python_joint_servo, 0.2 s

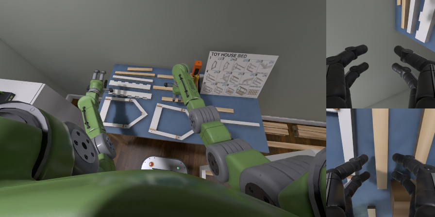R joints -19 25 27 34 32 -103 51, 576 -24 59, -1 0 -100, 100 1 -1, 41, tips 18 -29 147, 18 28 147, -18 28 147, -18 -29 147. L joints 39 -35 87 22 90 -32 -94, 579 458 190, 93 18 -31, -33 14 -93, 45, tips 18 30 147, 18 -31 147, -18 -31 147, -18 30 147. Torso joints 776. Base. Camera 94 9 842, 43 6 -90, 13 -99 0
right.servo_j([-0.335, 0.436, 0.463, 0.585, 0.563, -1.798, 0.883])
right.gripper.move(0.041)
right.move_thumb(0.018, -0.029, 0.147)
right.move_index(0.018, 0.028, 0.147)
right.move_middle(-0.018, 0.028, 0.147)
right.move_ring(-0.018, -0.029, 0.147)
left.servo_j([0.686, -0.617, 1.516, 0.389, 1.576, -0.552, -1.645])
left.gripper.move(0.045)
left.move_thumb(0.018, 0.030, 0.147)
left.move_index(0.018, -0.031, 0.147)
left.move_middle(-0.018, -0.031, 0.147)
left.move_ring(-0.018, 0.030, 0.147)
torso.move(0.776)
base.move(0.000, 0.000, 0.000)

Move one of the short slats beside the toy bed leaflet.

right.servo_j([-0.335, 0.426, 0.466, 0.591, 0.562, -1.794, 0.882])
right.move_index(0.018, 0.029, 0.147)
right.move_middle(-0.018, 0.029, 0.147)
left.servo_j([0.685, -0.615, 1.514, 0.389, 1.577, -0.551, -1.646])
left.move_thumb(0.018, 0.031, 0.146)
left.move_index(0.018, -0.030, 0.147)
left.move_middle(-0.018, -0.030, 0.147)
